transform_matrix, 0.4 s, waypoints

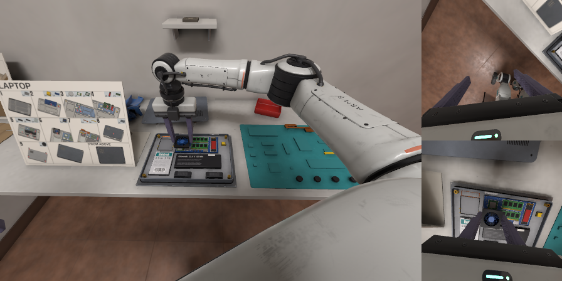R 544 -91 868, -2 0 -100, -42 -91 1, 57. L 320 340 998, 0 0 -100, 42 -91 0, 128. Base. Head -24 47. Camera 143 -33 1274, 62 -28 -73, -41 -91 0
right matrix: 0.906 -0.423 -0.016 0.544 -0.423 -0.906 -0.002 -0.091 -0.014 0.009 -1.000 0.868; gripper: 0.057
left matrix: 0.908 0.419 0.000 0.320 0.419 -0.908 0.004 0.340 0.002 -0.003 -1.000 0.998; gripper: 0.128
base: 0.000 0.000 0.000
head: -0.420 0.819

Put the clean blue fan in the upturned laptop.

right matrix: 0.909 -0.417 0.004 0.592 -0.417 -0.909 0.000 -0.032 0.003 -0.002 -1.000 0.851; gripper: 0.053
left matrix: 0.908 0.419 0.000 0.320 0.419 -0.908 0.002 0.340 0.001 -0.002 -1.000 0.998
base: 0.000 0.000 -0.001
